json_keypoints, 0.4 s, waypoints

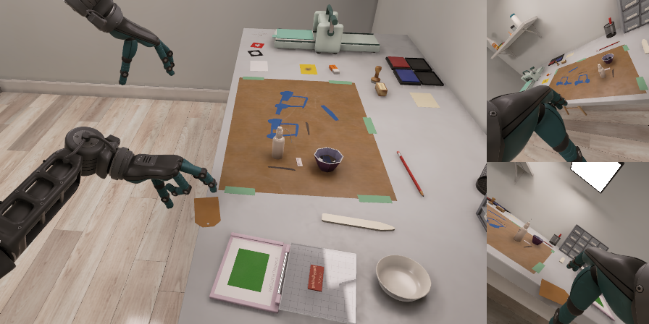R 432 -281 795, 44 -31 -84, 69 -48 54, 96, tips 16 -10 124, 24 102 126, 6 105 125, -10 40 66. L 460 -4 947, 0 0 -100, -100 0 0, 96, tips 15 12 123, 21 -106 124, 4 -106 125, -13 -107 122. Base. Camera 211 -848 1336, 42 68 -60, 86 -51 2
{"right": {"points": [378.8, -244.1, 896.6, 391.7, -252.8, 764.2, 471.8, -309.0, 826.6], "thumb": [15.8, -9.5, 123.7], "index": [23.5, 101.7, 125.6], "middle": [6.2, 104.8, 125.0], "ring": [-9.8, 40.1, 66.3]}, "left": {"points": [459.7, -3.9, 1067.4, 401.6, -4.0, 947.4, 517.6, -3.9, 947.4], "thumb": [15.1, 12.0, 123.1], "index": [21.1, -105.7, 124.2], "middle": [4.0, -106.2, 125.3], "ring": [-12.5, -106.9, 121.6]}, "base": [0.0, 0.0, 0.000]}

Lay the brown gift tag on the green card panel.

{"right": {"points": [366.2, -240.2, 877.4, 406.1, -264.4, 759.9, 457.4, -297.3, 810.9], "thumb": [15.2, 13.6, 124.8], "index": [23.5, 86.1, 125.6], "middle": [6.2, 83.9, 125.8], "ring": [-9.9, 40.0, 65.6]}, "left": {"points": [459.7, -3.9, 1067.3, 401.6, -3.9, 947.3, 517.6, -3.8, 947.3]}, "base": [0.1, 0.3, 0.000]}
